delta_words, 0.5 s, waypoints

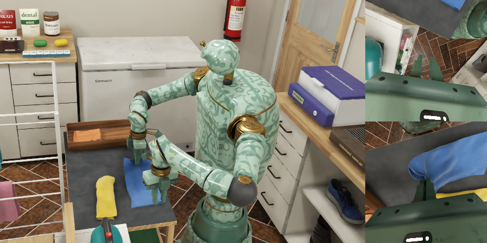R -105 1055 1463, 0 100 -3, 29 -3 -96, 4. L 0 963 1119, 1 100 0, 90 -1 44, 20. Base. Camera 1132, 4 50 87, 100 -8 0

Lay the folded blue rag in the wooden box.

R left 18 up 153 away 14 tipaway 1 cw 1 tipleft 3 close 1 B500500500
